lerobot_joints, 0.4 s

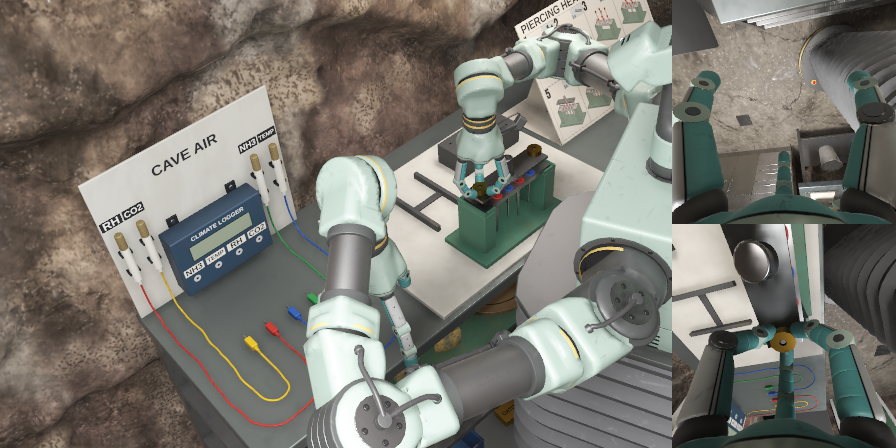R joints 74 46 -67 130 -141 135 95, 382 -199 168, 0 0 -100, -45 89 0, 22, tips 0 -19 146, 17 6 146, -14 12 146. L joints 122 64 -87 127 -109 135 -73, 324 300 346, 0 0 -100, 0 -100 0, 142, tips 0 82 147, 71 -41 147, -71 -41 147. Torso joints 427. Base. Camera -70 863 1159, 45 -59 -67, -86 -50 -14
{"right_j1.pos": 74.4, "right_j2.pos": 45.6, "right_j3.pos": -66.7, "right_j4.pos": 129.6, "right_j5.pos": -141.4, "right_j6.pos": 134.8, "right_j7.pos": 94.6, "right_grip.pos": 15, "right_thumb_x.pos": 0.0, "right_thumb_y.pos": -19.0, "right_thumb_z.pos": 145.6, "right_index_x.pos": 17.3, "right_index_y.pos": 6.4, "right_index_z.pos": 145.6, "right_middle_x.pos": -14.3, "right_middle_y.pos": 12.4, "right_middle_z.pos": 145.5, "left_j1.pos": 121.9, "left_j2.pos": 64.4, "left_j3.pos": -86.7, "left_j4.pos": 127.2, "left_j5.pos": -109.1, "left_j6.pos": 135.0, "left_j7.pos": -72.6, "left_grip.pos": 100, "left_thumb_x.pos": 0.0, "left_thumb_y.pos": 82.0, "left_thumb_z.pos": 146.6, "left_index_x.pos": 71.1, "left_index_y.pos": -41.1, "left_index_z.pos": 146.5, "left_middle_x.pos": -71.1, "left_middle_y.pos": -41.0, "left_middle_z.pos": 146.5, "t1.pos": 426.7, "forward.pos": 0.0, "left.pos": 0.0, "turn_left.pos": 0.0}

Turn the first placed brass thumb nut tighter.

{"right_j1.pos": 74.5, "right_j2.pos": 45.7, "right_j3.pos": -66.6, "right_j4.pos": 129.5, "right_j5.pos": -141.3, "right_j6.pos": 134.9, "right_j7.pos": 94.7, "right_grip.pos": 9, "right_thumb_x.pos": 0.0, "right_thumb_y.pos": -20.5, "right_thumb_z.pos": 145.8, "right_index_x.pos": 15.8, "right_index_y.pos": 9.7, "right_index_z.pos": 145.8, "right_middle_x.pos": -14.6, "right_middle_y.pos": 12.6, "right_middle_z.pos": 145.6, "left_j1.pos": 121.9, "left_j2.pos": 64.3, "left_j3.pos": -86.7, "left_j4.pos": 127.1, "left_j5.pos": -109.1, "left_j6.pos": 135.0, "left_j7.pos": -72.5, "left_grip.pos": 100, "left_thumb_x.pos": 0.0, "left_thumb_y.pos": 82.0, "left_thumb_z.pos": 146.6, "left_index_x.pos": 71.1, "left_index_y.pos": -41.1, "left_index_z.pos": 146.5, "left_middle_x.pos": -71.1, "left_middle_y.pos": -41.0, "left_middle_z.pos": 146.5, "t1.pos": 426.7, "forward.pos": 0.0, "left.pos": 0.1, "turn_left.pos": 0.0}
